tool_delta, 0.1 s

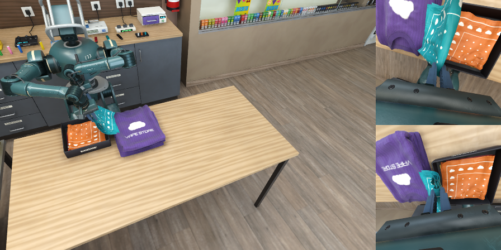R -463 897 889, 15 97 19, -89 22 -41, 10. L -527 896 1030, 25 97 -1, -88 22 -42, 9. Base. Camera 1102, 4 72 70, 100 -6 0

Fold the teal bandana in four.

R499519502500500500492 L500519501500500500496 B500500500
